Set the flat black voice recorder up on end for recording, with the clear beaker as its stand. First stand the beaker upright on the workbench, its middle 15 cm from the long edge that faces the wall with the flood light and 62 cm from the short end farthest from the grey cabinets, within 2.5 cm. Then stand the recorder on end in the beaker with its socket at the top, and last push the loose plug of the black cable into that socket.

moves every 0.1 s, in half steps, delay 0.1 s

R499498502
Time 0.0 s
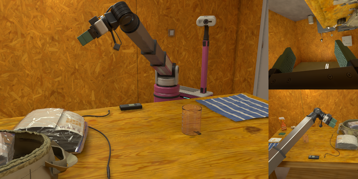C515 R451517499415553494509503400094e498500525

R507502499497502496500
R519510494495506493500
R537518490491512486500
R553528485488516480500
R565532480485520476500
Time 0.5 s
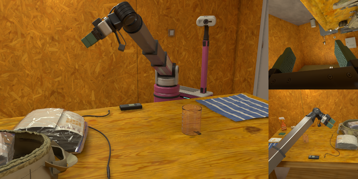C515 R459522497420560497501496400094e503501522

R569534478485520474500
R570536479485520474500
R570536479485522474500
R573536478484522471500
R571536477484522471500
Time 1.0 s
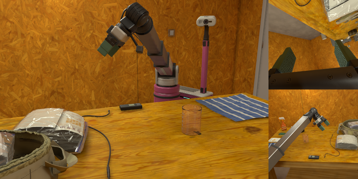C515 R476531492435576501481486403094e512502515

R571536477485522474500
R572536475485520474500
R574536476483520473500
R571534477483520473500
R571534477485522474500
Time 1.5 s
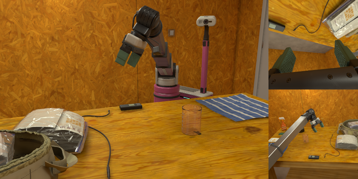C515 R499542485459591499456479412094e522505509

R572534475485522474500
R575534474483520473500
R574532476483520473500
R571532477486520472500
R571532474486520472500
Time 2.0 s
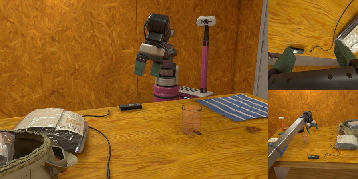C515 R519552478482598492435482426094e531511506

R573534473483522473500
R573534473483522473500
R572532475483520473500
R571530474485520474500
R570528476485520474500
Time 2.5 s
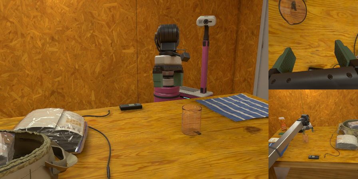C515 R539562471504598479418491443094e539520506

R567528477485520476500
R553522481488516480500
R537514486490512485500
R520506493494506490500
hold
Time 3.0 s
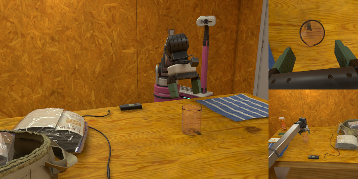C515 R552568467516594469411500455094e546528507

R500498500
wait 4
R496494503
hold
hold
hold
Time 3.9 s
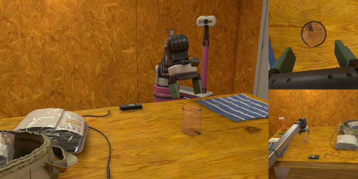C515 R552567467516594469411500455094e546527506

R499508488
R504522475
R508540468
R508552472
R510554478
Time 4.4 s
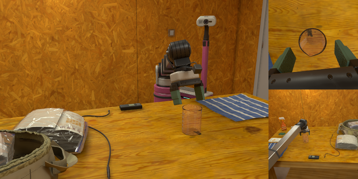C515 R554576461516594469411500455094e547535501

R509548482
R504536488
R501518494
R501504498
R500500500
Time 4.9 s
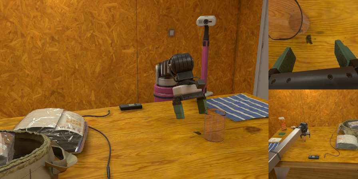C515 R556585458516594469411500455094e549543498

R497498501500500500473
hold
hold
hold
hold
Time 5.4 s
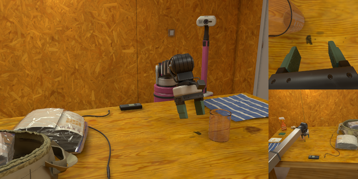C515 R555585458516594469411500455067e549543498

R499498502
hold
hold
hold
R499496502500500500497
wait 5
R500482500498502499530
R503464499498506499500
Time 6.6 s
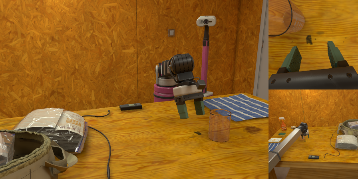C515 R556585458516594469411500455064e549542498

R508444498500508500500
R515432492500510500500
R534432484498514499500
R553444478498516499500
R563468475498516499500
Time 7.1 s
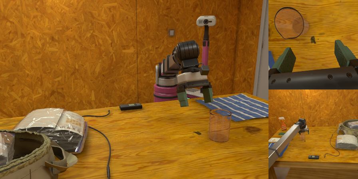C515 R562570455513593466407500464094e557528496

R562494474498512499500
R547506480498508499500
R532506487498506499500
R514500496
R503498499
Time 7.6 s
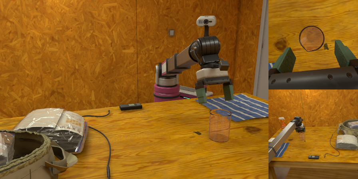C515 R575569450510593464404500473094e569529492

hold
hold
R497510496
R499526488
R502542483
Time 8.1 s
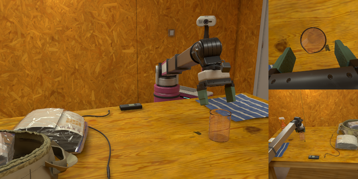C515 R575572449511593464404500473094e569532491

R503548481
R503548481
R502542483
R501526489
R501514494
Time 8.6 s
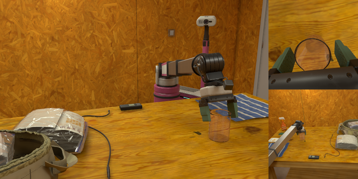C515 R576584444511593464404500473094e570541487

hold
hold
R499496502500500500473
hold
hold
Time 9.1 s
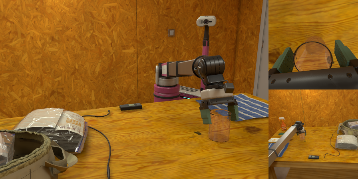C515 R576585444511593464404500473072e570543486

R497498501
hold
hold
R497478501500506500495
R494456508500514500500
R478446529500524500500
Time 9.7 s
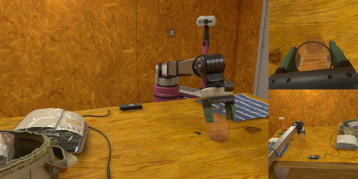C515 R576581444509593464403500477070e571540487

R459452551500532500500
R442470573500534500500
R433492587500534500500
R428500591498534499500
R428500591500534500500
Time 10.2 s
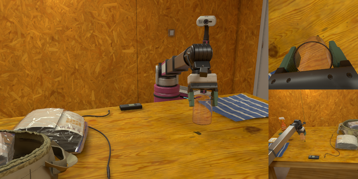C515 R561575463497593462400500508070e562535506

R428500591500534500500
R426500592500534500500
R428500593500534500500
R430502592500534500500
R428502593502534501500
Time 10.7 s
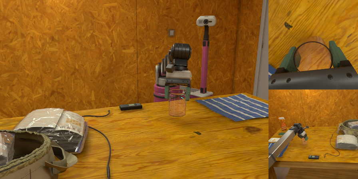C515 R541576487486593465408501539070e549537529

R428502591502532501500
R432502588500532500500
R438500582500530500500
R452500565500524500500
R465498545500516500500
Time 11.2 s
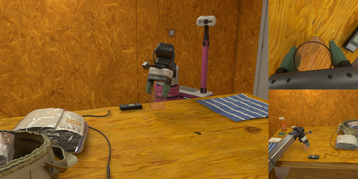C515 R524577508477593470422500563070e538538547

R483498523500508500500
hold
hold
hold
R497510501
R497524501
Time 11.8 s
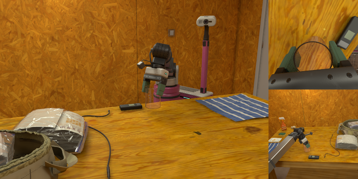C515 R522578511476593471424500565070e537539549

R499528502
R499524502
R497516501
R497508501
hold
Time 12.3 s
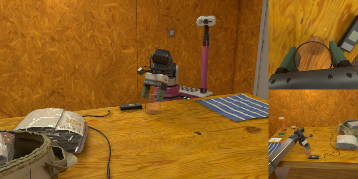C515 R522585511476593471424500565070e537545549

hold
R499496502
hold
hold
hold
R497498501500500500524
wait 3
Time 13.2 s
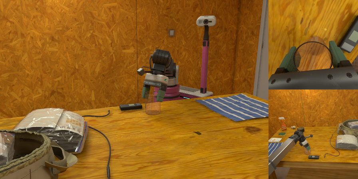C515 R522585511476593472424500565093e537545549

hold
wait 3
R505478507
R508458515
R501438523502504496500
R489432526504508493500
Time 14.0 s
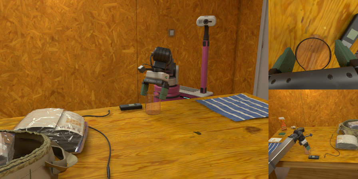C515 R523579513476593472424500566094e537538551

R459446526508518486500
R430470524513526480500
R418488522514528478500
R421500521512528477500
R425516521512528477500
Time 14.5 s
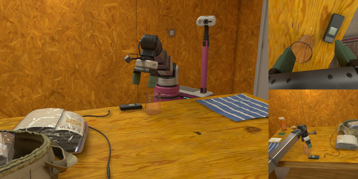C515 R511570518484597483437503578094e523529550

R429532519514528478470
R434548517514528478500
R439556517514528478500
R441558516512528477500
R447554515511526479500
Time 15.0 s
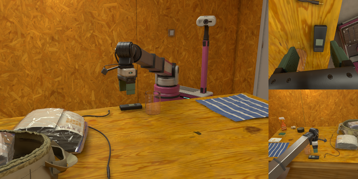C515 R491582523505600499463503593064e494540547

R459542512509520484500
R470526509507514490500
R485512503
hold
hold
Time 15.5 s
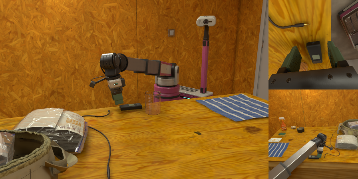C515 R483590525515599504476500597064e484547546

R499514502498500499500
R498530499498502499492
R498538499
R497534501
R499524502
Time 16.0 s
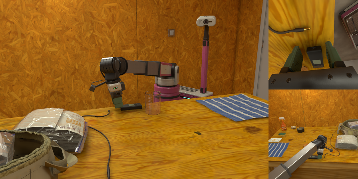C515 R483597525515599503477500597056e484553546

R499512502
hold
hold
R497498501500500500460
R497498501500500500460
R499498502500500500460
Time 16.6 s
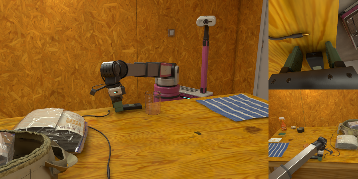C515 R483599525515599504477500597056e484555546

R499498502500500500460
R500498500500500500490
R498498499500500500490
R497498501500500500490
R499498502
hold
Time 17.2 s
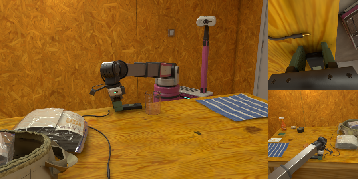C515 R483599525515599504477500597039e484555546

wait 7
R500500500
hold
hold
hold
R499482502499500502500
R499464502499502506500
R500446500499504518500
R501436498498504529500
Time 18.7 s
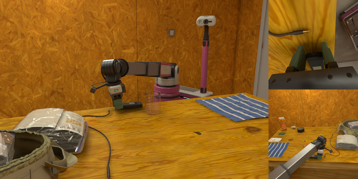C515 R483595525511599503478500598039e487549547

R501426498499504536500
R501424498498506538500
R501424498498506538500
R501422498499506536500
R501424498499508536500
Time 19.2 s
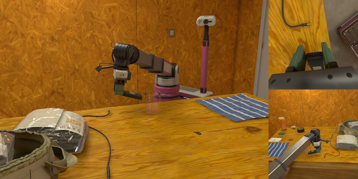C515 R484576524479598501483495599039e502532547

R504426497498506538500
R509432496498506538500
R514436496498506538500
R519444494498506538500
R522450493499506536500
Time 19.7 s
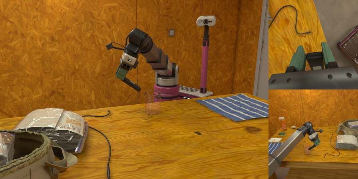C515 R486557523447585501492493599039e519523545

R527456492499506536500
R532460492498506538500
R537466490498506538500
R542472489499506536500
R548480487499506536500
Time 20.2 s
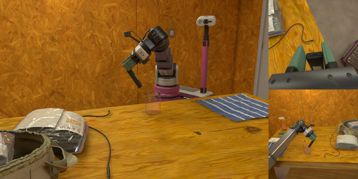C515 R494548520423564503499494600039e535523543

R553486485496506537500
R556490485496506537500
R561494483499506536500
R561498483499506536500
R556500485498506533500
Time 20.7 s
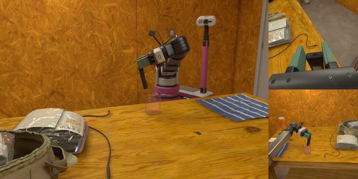C515 R511545516406532507507497600039e560536536

R544500490498504524500
R529500493499504515500
R514498496500502509500
R503498499
hold
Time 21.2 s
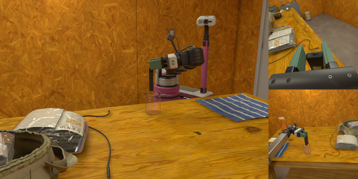C515 R520545513402515510510500599039e568543533

hold
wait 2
R496496503
R495496502
hold
hold
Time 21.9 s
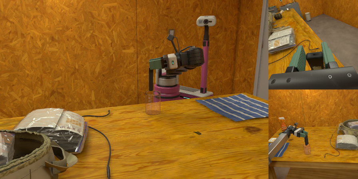C515 R520545513402515510510500599039e567543533

hold
R497514501
R497532501
R499550502
R499560502
R499564502
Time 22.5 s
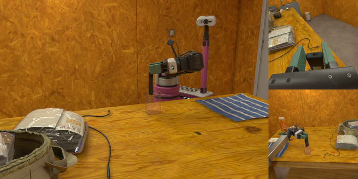C515 R520554514402515510510500599039e567552534

R497562501
R497554501
R497546501
R499530502
R499514502
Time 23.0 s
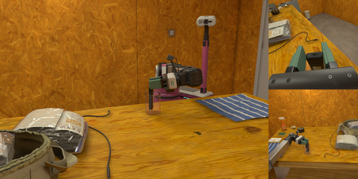C515 R520568514402515510510500599039e567563534

R499508502
R497506501
R497502501
R497502501
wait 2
R497500501498500499517
R497498501
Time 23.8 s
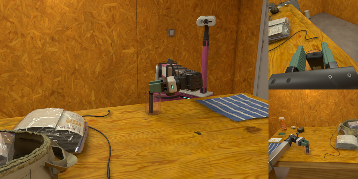C515 R520571514402515510510500599039e567566534

hold
R499496502500500500500
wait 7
R500496500
hold
hold
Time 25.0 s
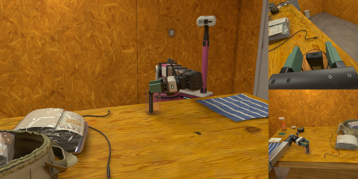C515 R520570513402515510510500599056e567565534

hold
R497478501
R495456502497502496504
R477440506487514486500
R457434509475526475500
R443436508465536468500
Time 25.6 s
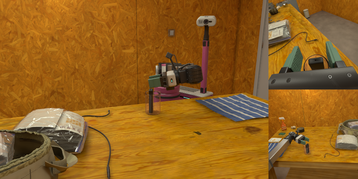C515 R517561514404523515517506598060e562551531

R440446511459542462500
R438470510458542459500
R439496508458542459500
R443530505460542460500
R443554505460542460500
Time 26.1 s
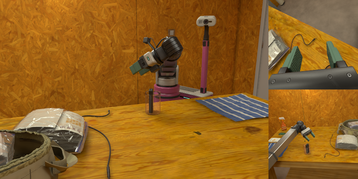C515 R501554516429563532558525578060e535529524

R444574504458542459500
R444580502458542459500
R444582502458542459500
R447580501458542459500
R448576499459540462500
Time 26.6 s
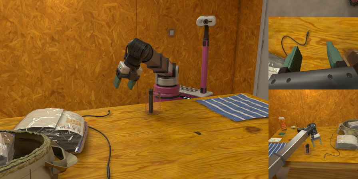C515 R486575516471593522590519539060e503536530

R454568498463538464500
R462550498471528473500
R473532499481518481500
R487516500490510490500
hold
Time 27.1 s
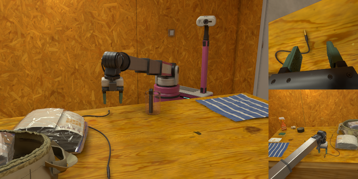C515 R477589515499600502599501512060e486545538

hold
hold
R489514499500500500464
R481532497
R481538497
